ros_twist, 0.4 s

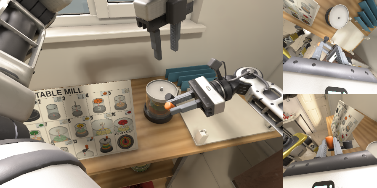R 373 113 1062, -64 69 -35, 74 68 -2, 22. L 409 172 1208, 19 -9 -98, 89 -40 21, 42. Base. Head 34 43. Camera 109 46 1354, 61 41 -68, 56 -83 0

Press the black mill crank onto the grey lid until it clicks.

right_twist: {linear: {x: 0.043, y: -0.022, z: 0.230}, angular: {x: 0.64, y: 0.63, z: 0.11}}
right_gripper: {position: 0.000}
left_twist: {linear: {x: 0.031, y: -0.047, z: 0.043}, angular: {x: -0.06, y: -0.11, z: -0.84}}
left_gripper: {position: 0.042}
cmd_vel: {linear: {x: 0.000, y: 0.000}, angular: {z: 0.000}}
head: {pan: 0.00, tilt: 0.00}
